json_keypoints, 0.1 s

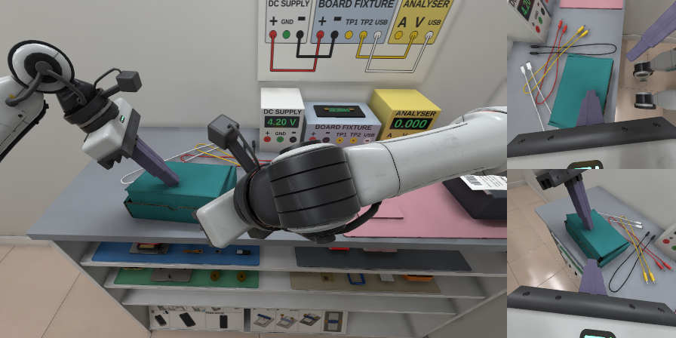R 418 45 957, 54 41 -74, 60 -80 0, 0. L 511 145 948, 9 -42 -90, -98 -18 -2, 0. Base. Camera 154 -6 1280, 75 -5 -66, -7 -100 0
{"right": {"points": [353.1, -4.1, 1045.6, 411.5, 53.1, 957.2, 423.6, 37.2, 957.1]}, "left": {"points": [500.5, 195.0, 1056.4, 501.5, 143.0, 947.9, 521.2, 146.6, 948.2]}, "base": [0.0, 0.0, 0.000]}

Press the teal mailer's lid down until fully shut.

{"right": {"points": [355.4, 45.1, 1026.8, 421.5, 95.9, 940.0, 431.7, 78.7, 940.0]}, "left": {"points": [501.9, 195.4, 1060.0, 500.8, 144.0, 951.1, 520.4, 147.5, 951.0]}, "base": [0.0, 0.1, 0.000]}
